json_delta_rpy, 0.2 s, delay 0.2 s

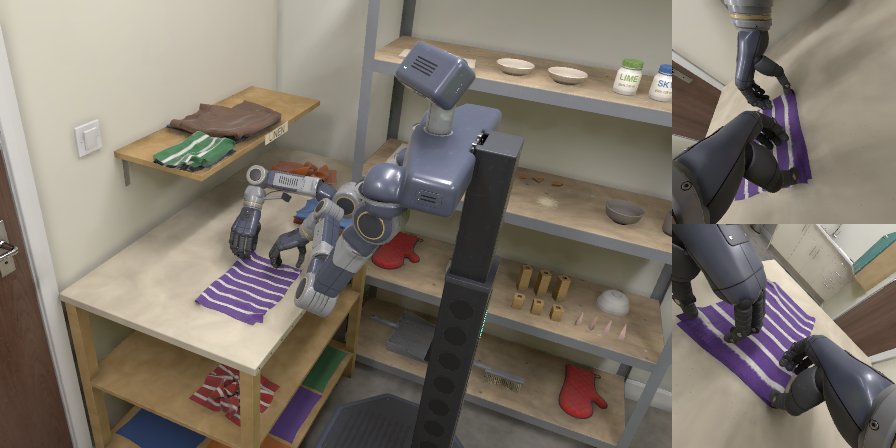R 568 -42 834, 0 1 -100, -16 99 1, 40, tips 15 20 124, 21 74 125, 4 75 125, -13 75 122, -28 77 109. L 435 -49 833, 1 0 -100, -97 -23 -1, 44, tips 15 -17 124, 21 -76 125, 4 -77 125, -12 -77 121, -28 -79 109. Base. Camera -222 1259 1837, 31 -80 -50, -91 -40 7

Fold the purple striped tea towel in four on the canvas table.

{"right": {"position": {"x": -0.1, "y": 0.0, "z": -6.4}}, "left": {"position": {"x": -0.1, "y": 0.0, "z": -5.8}}}
